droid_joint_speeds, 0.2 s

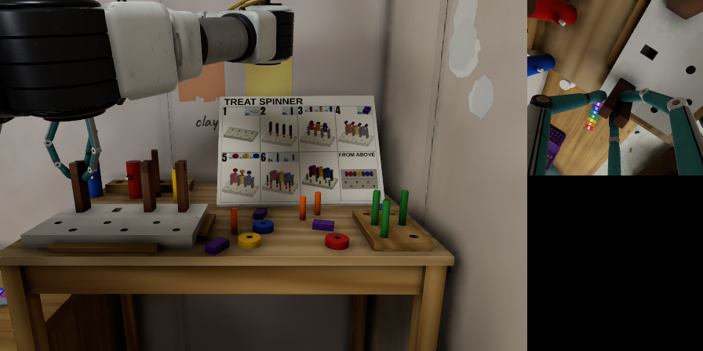R joints 106 32 -89 120 -86 80 84, 409 29 111, 14 19 -97, -98 -7 -16, 22, tips 0 -20 199, 14 7 200, -15 7 201. Torso joints 283. Camera -298 -439 287, 97 9 -24, 9 -100 -1

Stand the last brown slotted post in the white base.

[0.09, -0.01, 0.09, -0.04, 0.14, 0.08, -0.02, 0.75, 0.000, -0.048, -0.002, 0.056, 0.034, -0.005, -0.049, 0.032, -0.006, 0.000]
